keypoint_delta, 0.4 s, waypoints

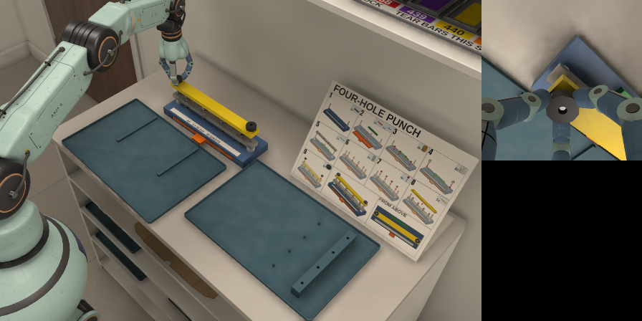R -202 997 1300, 0 100 0, 85 -1 -53, 24, tips 0 -20 146, 18 10 146, -17 9 146. Base. Camera 1125, 0 73 69, 100 0 0

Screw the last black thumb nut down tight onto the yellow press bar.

R500500500515499496485500503t501522489i470485481m525482482 B500500500
